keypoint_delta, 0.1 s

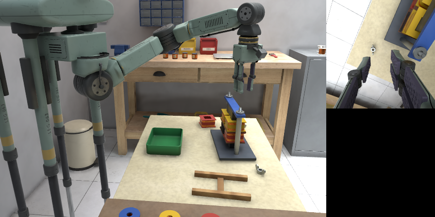R 286 255 944, 0 100 0, -94 1 -35, 36. Base. Camera 429, 0 33 94, 100 1 0

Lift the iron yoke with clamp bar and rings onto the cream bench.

R481482465506500494493500504 B500500500
